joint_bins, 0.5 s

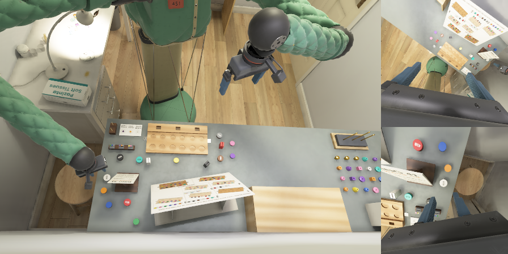R joints -52 110 14 110 88 -49 32, 588 -584 159, -1 0 -100, 0 -100 0, 42. L joints 87 22 -63 110 97 -115 89, 641 -40 611, 0 0 -100, 0 -100 0, 110. Torso joints 865. Base. Camera 918 -396 1143, -34 26 -90, 41 91 10

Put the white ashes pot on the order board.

86 171 112 108 139 191 140 97 128 128 128 128 128 128 128 255 127 128 128 128
